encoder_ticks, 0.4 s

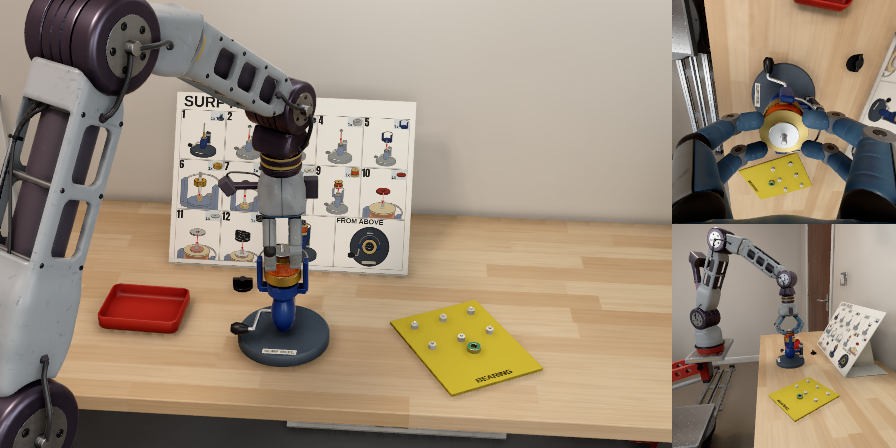R joints 29 22 104 0 54 -37, 765 -256 153, 1 0 -100, 99 13 1, 37, tips 18 -27 130, 18 26 130, -18 26 130, -18 -26 130. Torso joints 334. Camera -517 -414 952, 87 5 -50, 7 -100 1
2381,2299,3230,2052,2661,1629,37,18,-27,130,18,26,130,-18,26,130,-18,-26,130,334

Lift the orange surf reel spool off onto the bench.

2381,2291,3221,2052,2678,1629,22,18,-25,130,18,22,129,-18,22,129,-18,-22,129,334
